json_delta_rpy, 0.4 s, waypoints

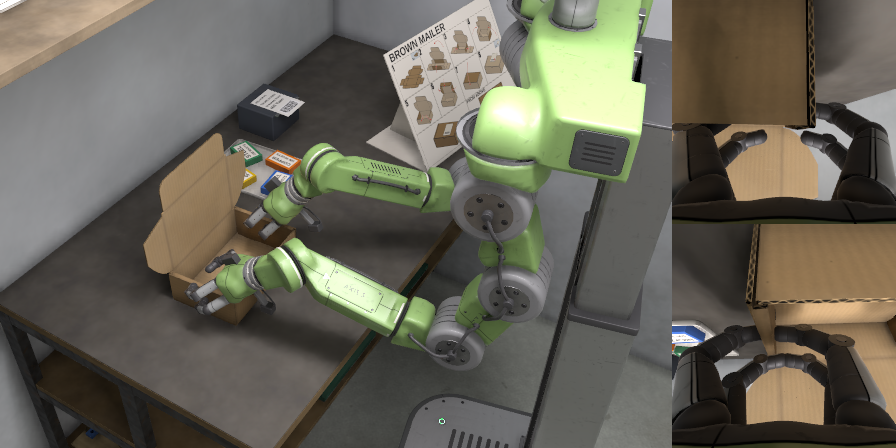R 578 -45 63, 62 -4 -78, 11 99 4, 5, tips 19 -24 131, 18 -3 129, -18 5 132, -18 -4 132. L 606 156 65, 80 -12 -59, 15 99 0, 38, tips 18 27 131, 18 -27 131, -18 -26 131, -18 27 130. Base. Camera 11 1127 1202, 24 -71 -66, -95 -32 0

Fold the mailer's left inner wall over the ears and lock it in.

{"right": {"position": {"x": 1.0, "y": 0.3, "z": 2.8}, "rotation": {"roll": 0.3, "pitch": 0.0, "yaw": 0.0}, "grip": 0.08, "thumb": {"thumb_x": 0.0, "thumb_y": -3.1, "thumb_z": -0.3}, "index": {"index_x": 0.0, "index_y": 3.1, "index_z": -0.5}, "middle": {"middle_x": 0.0, "middle_y": 3.0, "middle_z": 0.0}, "ring": {"ring_x": 0.0, "ring_y": -2.5, "ring_z": -0.3}}, "left": {"position": {"x": 8.9, "y": 4.1, "z": 9.7}, "rotation": {"roll": 1.9, "pitch": 13.0, "yaw": -0.1}, "grip": 0.20, "thumb": {"thumb_x": 0.0, "thumb_y": -5.4, "thumb_z": 0.5}, "index": {"index_x": 0.0, "index_y": 8.4, "index_z": -0.1}, "middle": {"middle_x": 0.0, "middle_y": 7.9, "middle_z": -0.1}, "ring": {"ring_x": 0.0, "ring_y": -7.5, "ring_z": -0.1}}, "base": {"forward": 0.1, "left": -0.2, "turn_left": 0.0}}
